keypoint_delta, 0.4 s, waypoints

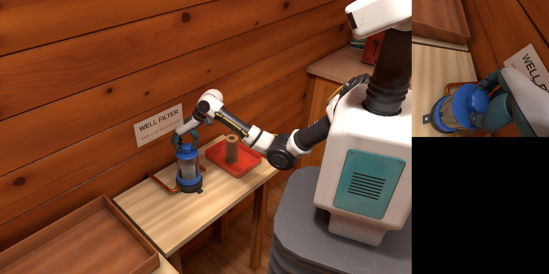R -102 761 997, 0 100 0, -100 0 -7, 37, tips 14 21 124, 23 74 126, 5 73 126, -13 65 122, -28 68 109. Base. Camera 956, -2 58 81, 100 4 0

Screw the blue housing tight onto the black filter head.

R499502500469500461530500537t505530491i498480495m500488497r500500500l500500500 B500500500
